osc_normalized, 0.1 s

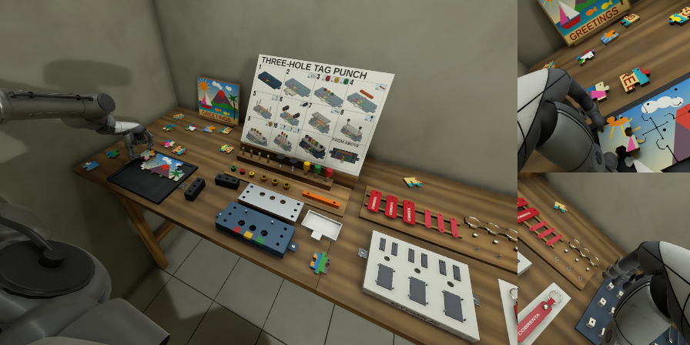R 479 -427 1050, 0 0 -100, 99 14 0, 104, tips 9 -10 133, 25 112 135, 7 113 135, -11 113 131. L 529 721 877, 1 -12 -99, -100 -5 0, 21, tips 15 -25 122, 18 -74 124, 7 -49 68, -11 -47 61. Base. Head 28 42. Camera 127 40 1384, 66 35 -67, 47 -88 0

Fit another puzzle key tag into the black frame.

[0.000, 0.000, 0.000, 0.000, 0.000, 0.000, -1.00, 0.000, 0.000, 0.000, 0.000, 0.000, 0.000, 0.000, 0.000, 0.000, 0.000, 0.000, 0.000, -0.045, 0.029, -0.015, -0.001, 0.009, 0.013, 0.90, 0.000, 0.000, 0.000, 0.000, 0.000, 0.000, 0.000, 0.000, 0.000, 0.000, 0.000, 0.000, 0.000, 0.000, 0.000, 0.000, 0.000]
